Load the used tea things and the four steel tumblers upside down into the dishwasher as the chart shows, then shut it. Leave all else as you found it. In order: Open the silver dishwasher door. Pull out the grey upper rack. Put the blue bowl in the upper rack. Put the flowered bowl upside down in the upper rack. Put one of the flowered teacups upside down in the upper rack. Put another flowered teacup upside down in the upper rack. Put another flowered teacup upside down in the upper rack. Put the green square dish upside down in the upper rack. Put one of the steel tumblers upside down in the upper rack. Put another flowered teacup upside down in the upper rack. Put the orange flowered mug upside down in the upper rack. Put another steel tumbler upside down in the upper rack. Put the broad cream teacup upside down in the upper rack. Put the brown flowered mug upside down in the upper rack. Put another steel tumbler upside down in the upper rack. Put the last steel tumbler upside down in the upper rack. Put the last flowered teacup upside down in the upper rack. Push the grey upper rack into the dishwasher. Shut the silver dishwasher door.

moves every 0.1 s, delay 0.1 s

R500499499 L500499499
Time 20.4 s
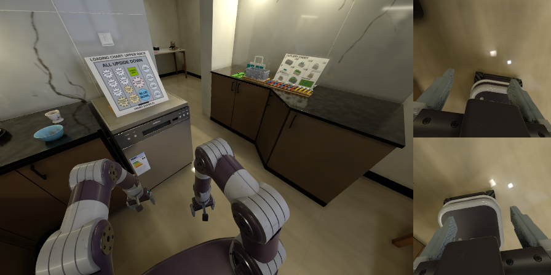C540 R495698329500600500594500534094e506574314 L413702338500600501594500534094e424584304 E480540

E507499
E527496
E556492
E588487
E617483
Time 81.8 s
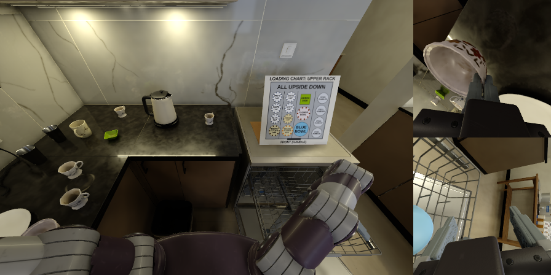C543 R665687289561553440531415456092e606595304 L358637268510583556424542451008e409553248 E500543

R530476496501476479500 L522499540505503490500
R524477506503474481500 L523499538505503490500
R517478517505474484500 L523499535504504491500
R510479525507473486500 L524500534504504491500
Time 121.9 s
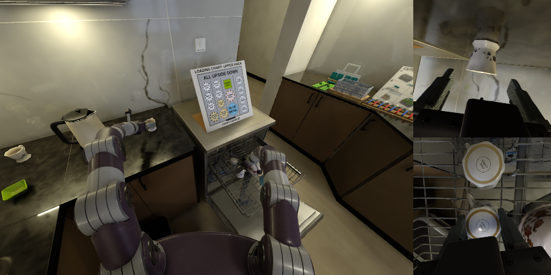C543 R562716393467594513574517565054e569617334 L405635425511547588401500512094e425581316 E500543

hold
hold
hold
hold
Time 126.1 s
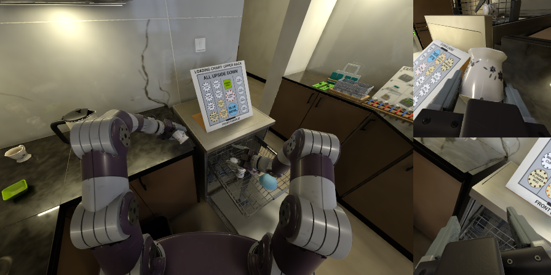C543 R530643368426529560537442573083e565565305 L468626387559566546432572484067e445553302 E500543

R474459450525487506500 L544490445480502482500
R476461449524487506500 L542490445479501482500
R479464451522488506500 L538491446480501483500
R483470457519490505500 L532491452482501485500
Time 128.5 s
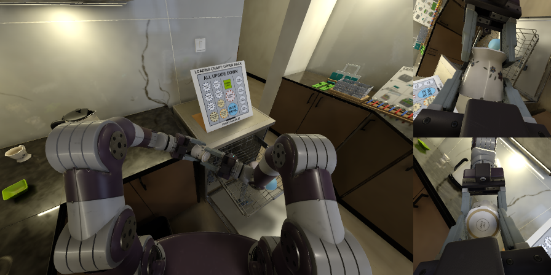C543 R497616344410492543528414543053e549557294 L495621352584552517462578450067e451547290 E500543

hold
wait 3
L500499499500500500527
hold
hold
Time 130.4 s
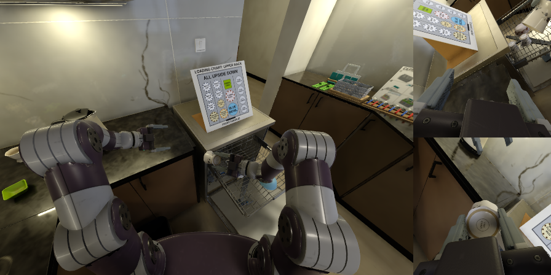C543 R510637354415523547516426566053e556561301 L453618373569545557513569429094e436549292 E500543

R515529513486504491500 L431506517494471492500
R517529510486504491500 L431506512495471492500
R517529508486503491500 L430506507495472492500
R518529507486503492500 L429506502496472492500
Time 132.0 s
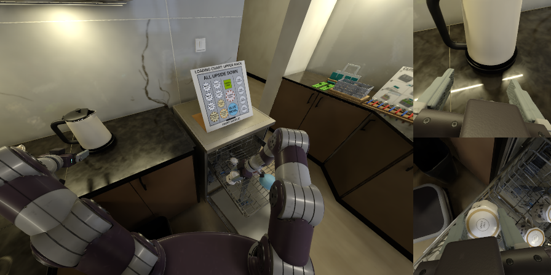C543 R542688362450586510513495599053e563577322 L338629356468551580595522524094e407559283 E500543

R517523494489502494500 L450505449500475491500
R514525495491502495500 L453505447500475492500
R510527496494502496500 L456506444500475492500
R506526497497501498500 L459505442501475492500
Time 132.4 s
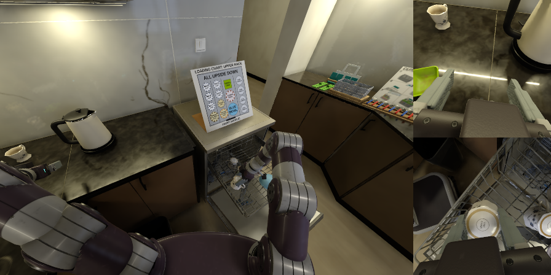C543 R548698360458591499516509598053e565585327 L318631335449556566583510555094e402561277 E500543

R503522498 L463506441501476492500
R501519499500500500500 L465511455501480493500
R500518499 L466520481500487496500
R500514499 L473520499500493498500
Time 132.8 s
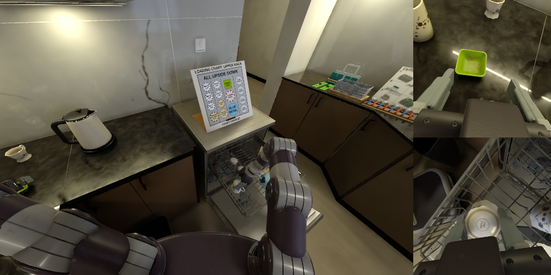C543 R549708360459591497517511598053e566594330 L302635315439561550563500578094e396563272 E500543

R501506500 L487511503
L497500500500499501500
R501498499500500500500
hold
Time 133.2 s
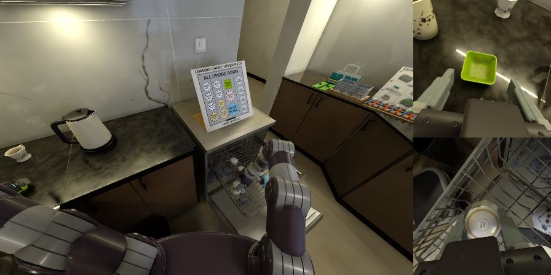C543 R549711360459591497517511598053e567597331 L297640316437562547560500580094e391570273 E500543

hold
R501501499
R501503498
R501504498
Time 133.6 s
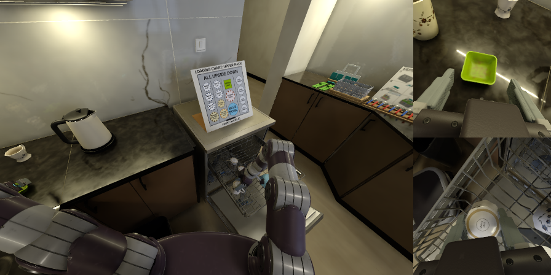C543 R549711360459591497517511598053e566597331 L297640316437562547560500580094e391570273 E500543

R501504499
R501505499
R501505499
R500505499
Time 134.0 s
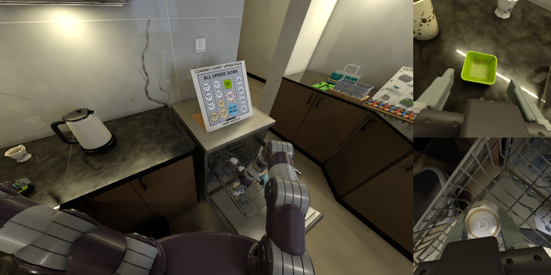C543 R549713360459591497517511598053e567599331 L297640316437562547560500580094e391570273 E500543

R500505499
R500505499
R501505499
R500499499
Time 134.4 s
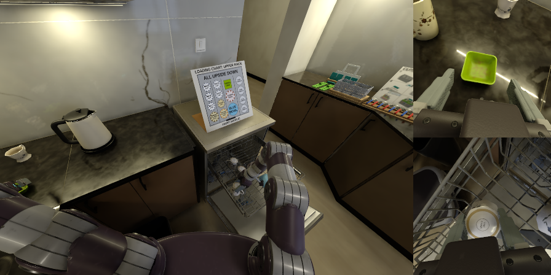C543 R549716360459591497517511598053e567601332 L297640316437562547560500580094e391570273 E500543

R500499499
hold
hold
hold
hold
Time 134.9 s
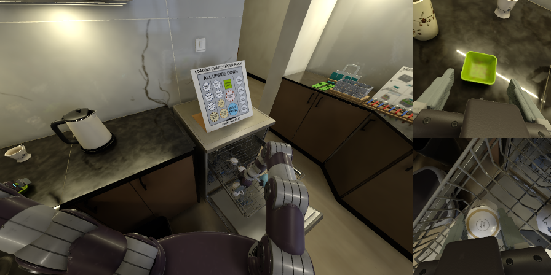C543 R549716360459591497517511598053e567601332 L297640316437562547560500580094e391570273 E500543

R501499499500500500516
hold
hold
hold
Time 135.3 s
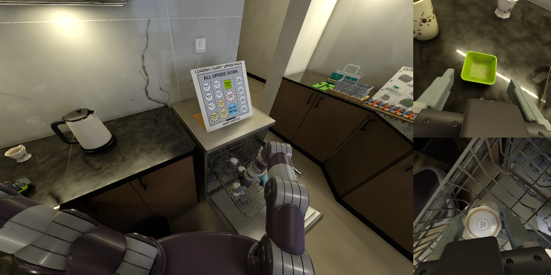C543 R549716360459591497517511598069e567601332 L297640316437562547560500580094e391570273 E500543

R501499500 L500499500
R503493500 L492505504500501500500
R506487500 L482512509
R508479500 L479516512500501500500
R510474500 L481516512
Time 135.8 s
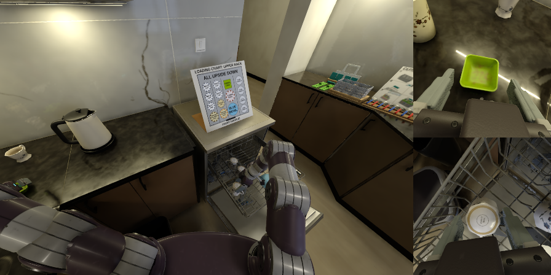C543 R550713360459591497517511598069e567599331 L293643318438562548561500579094e388575275 E500543

R511471500 L486512510501501501500
R510472500 L489508508501500501460
R506481500 L494504504500500501460
L498500501500500501460
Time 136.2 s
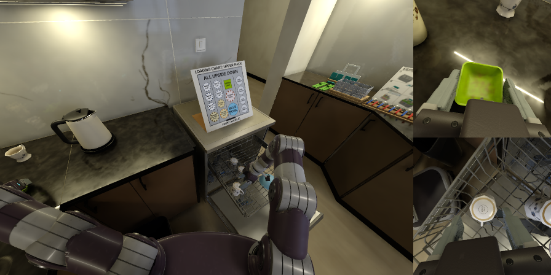C543 R555701360459591498517510598069e569590328 L286649323438562548562500579071e383585277 E500543

L500500500500500501490
L500500500500500500490
L500500500500500500490
hold
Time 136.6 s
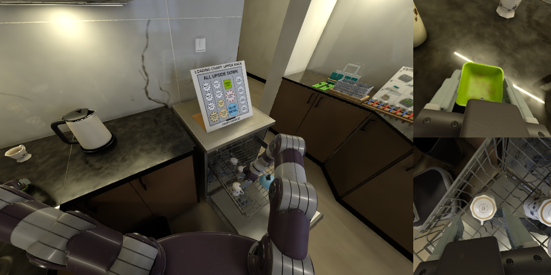C543 R554700360459591497517511598069e569588328 L286649323438562548562501579071e382586278 E500543

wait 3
R501499499
L501500499
R502499499
hold
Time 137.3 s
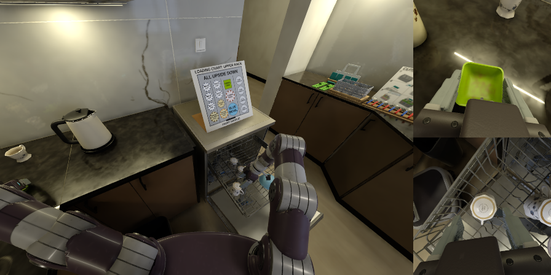C543 R555700360459591497517511598069e569588328 L286649323438562548562500579071e383586278 E500543

hold
hold
R500490499 L511490491
R498480498500501501500 L523481485501500500500
R494474496500504502500 L537473489502501497500
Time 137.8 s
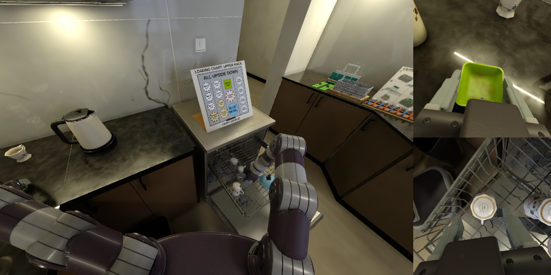C543 R555699360459591497517511598069e570587327 L287648322438562548562501579071e384584277 E500543

R489475494500506504503 L547475502504503493500
R486475494499507505500 L552482522506505490500
R484475494499507505503 L554490537508506487500
R484475494499507505500 L554495544508507485500
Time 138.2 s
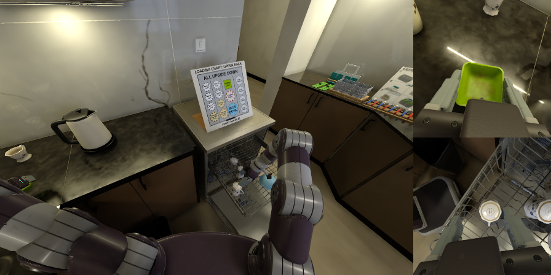C543 R550688358455589500524512596072e567578323 L304639324444563554564491576071e393567275 E500543

R485475494500508505503 L556494544508507484500
R486475494500508506500 L559494541508507484500
R485474494500507506504 L561494539508507484500
R485474494500507506500 L562494537507507484500
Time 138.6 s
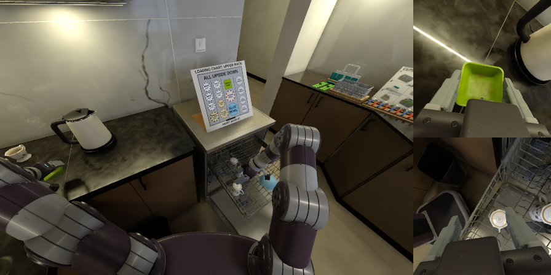C543 R544678356449586506534514593078e565570317 L327637342463566565566469569071e401561280 E500543

R485474494500507506504 L563493534506508484500
R486474494500507506500 L565493531506508483500
R486474494500507506503 L566493529506507482500
R486474494500507506500 L567493526505507482500
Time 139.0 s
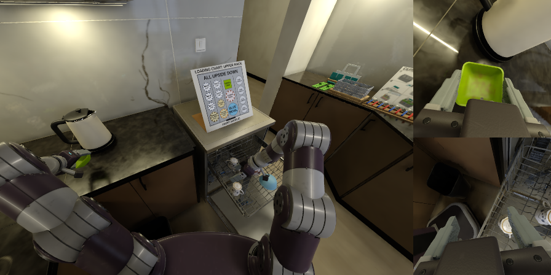C543 R537667353443582511543517589086e562562311 L352635356485566574563449559071e409556284 E500543

R486474495500506507503 L568492523505508482500
R486474495501506507500 L569492519504508482500
R487474494501506507500 L569492516504508482500
R487473494500506507500 L570491513503508481500
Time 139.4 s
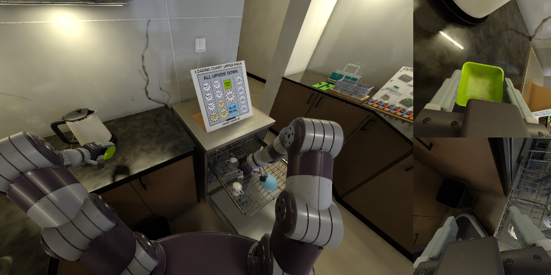C543 R531656352438576518550521584092e559555304 L380633366508562578553431549071e416553287 E500543

R487473494500505507500 L572491510502508480500
R487473494501505507500 L572492506501508479500
R487473493501505508500 L572491503501508479500
R487473493500505508500 L571490499501508479500
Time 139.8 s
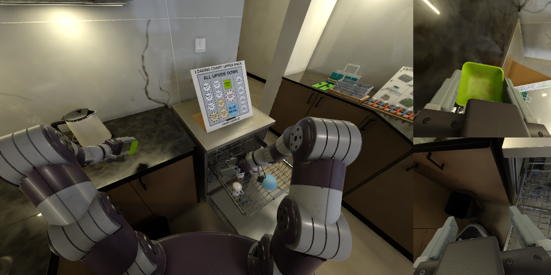C543 R525645349433570524555525580092e557549295 L409630371532554578536417543071e424550290 E500543

R487473493500505508500 L571490496500509479500
R487473493501504508500 L571490492499509478500
R488473492501504508500 L570490488497509477500
R488473492501503508500 L569490484496509477500
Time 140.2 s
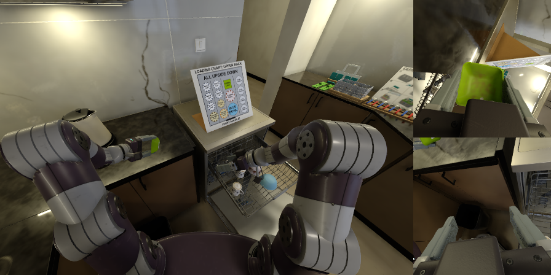C543 R519634346427562530557531576092e554545287 L438626371555542573515410540071e430549292 E500543

R488472491501503508500 L569488480496510477500
R488472491501503509500 L567488476494510476500
R489472490501503509500 L565488472493510475500
R489474490501502508500 L561488468491510474500
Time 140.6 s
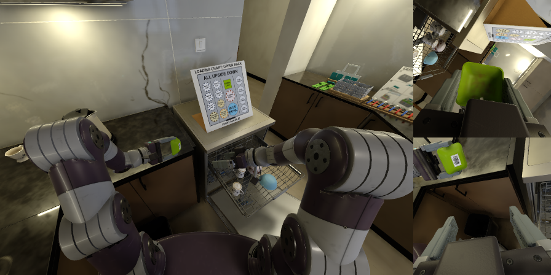C543 R515624343423554534558536574092e552541278 L463623364572527564494411545071e437549295 E500543

R490474489501501508500 L558487465490511474500
R491476489500501508500 L550488465489511476500
R492480491500501506500 L539489468490509480500
R495488494501500504500 L523493479494506487500
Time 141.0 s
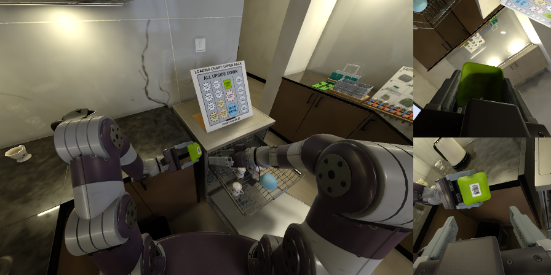C543 R510612339418544537555542572092e550539269 L490618350587504549470427561071e444551299 E500543

R498495498
hold
hold
hold
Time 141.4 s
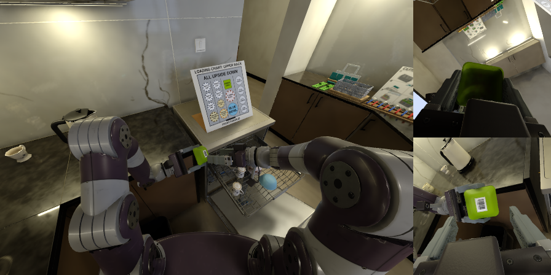C543 R508609338417540538554544572092e550539267 L496616345590497544465434567071e446553301 E500543

hold
hold
R499499499
hold
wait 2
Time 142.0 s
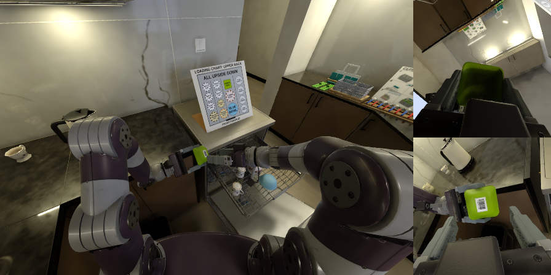C543 R508609338417540538554544572092e550539267 L496616345590497544465434567071e446553301 E500543

R488504503498501497500
R476508508497501494500
R472511510497501494500 L500499499
R476513510498501496500
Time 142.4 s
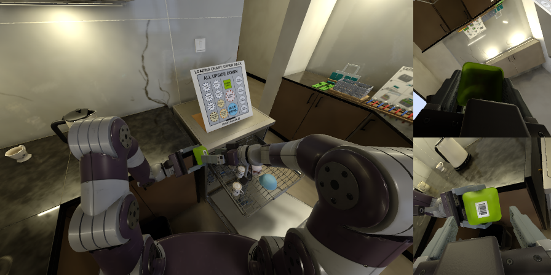C543 R503611340419545537556543571092e548539268 L496616345590497544465434567071e446553302 E500543

R482512508
R487509506
R493504503
hold
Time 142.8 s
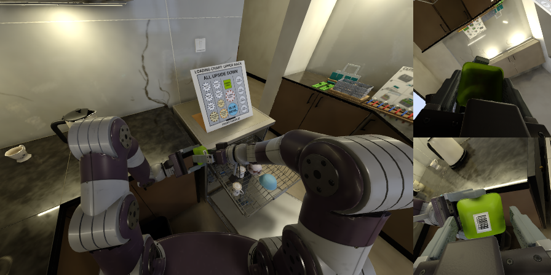C543 R494616344420548537558542570092e547540273 L496616345590497544465434567071e446552301 E500543

hold
R501499498500500500460
R500499499500500500460
R500499499500500500460
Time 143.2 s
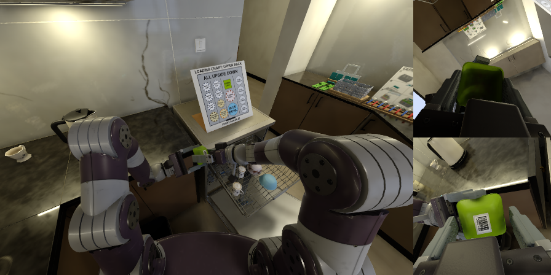C543 R494616344420548537558542570074e546540274 L496616345590497544465434567071e446552301 E500543

R500500499500500500490
R500500500500501500490
R500500500500501500490
hold
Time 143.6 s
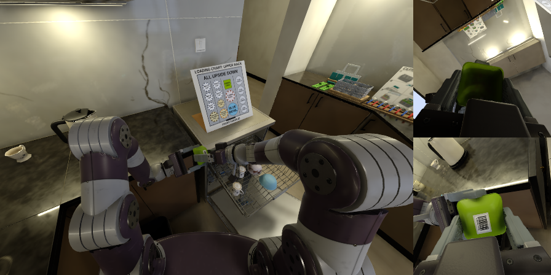C543 R494616344420548537557543570071e546540274 L496616345590497543465434567071e446553302 E500543

hold
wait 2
B496500502
B483498507
B468496514
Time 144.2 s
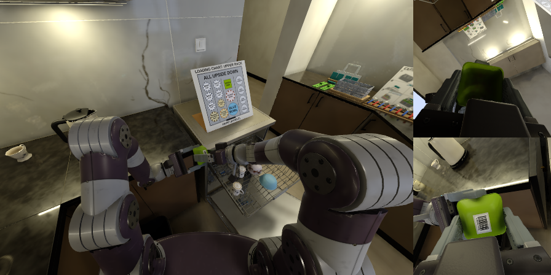C543 R494616343420548536557543570071e547540274 L496617345590497543465435567071e446553301 E500543

B456494519
B451494520
R500499499 B456494518
B469496514
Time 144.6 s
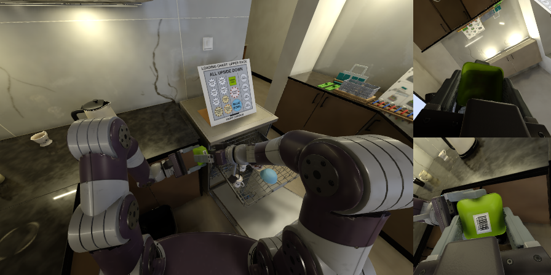C543 R494616343420547537557542570071e546540277 L496616345590497543465434567071e446552305 E500543

B486498507
B499499508
B507496517
B512493529
